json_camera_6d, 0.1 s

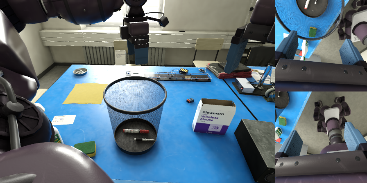R 204 -27 234, 0 82 57, 67 42 -61, 94. L -2 -121 500, 4 85 52, 26 49 -83, 94. Camera 639, 0 -82 -57
{"right": {"position": [0.204, -0.027, 0.234], "rotation": [0.742, -0.381, 0.552, 0.670, 0.419, -0.612], "gripper": 0.094}, "left": {"position": [-0.002, -0.121, 0.500], "rotation": [0.965, -0.169, 0.200, 0.259, 0.495, -0.829], "gripper": 0.094}}

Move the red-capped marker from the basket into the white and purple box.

{"right": {"position": [0.203, -0.027, 0.234], "rotation": [0.742, -0.381, 0.552, 0.671, 0.419, -0.612], "gripper": 0.094}, "left": {"position": [0.004, -0.118, 0.507], "rotation": [0.977, -0.142, 0.157, 0.208, 0.509, -0.835], "gripper": 0.094}}
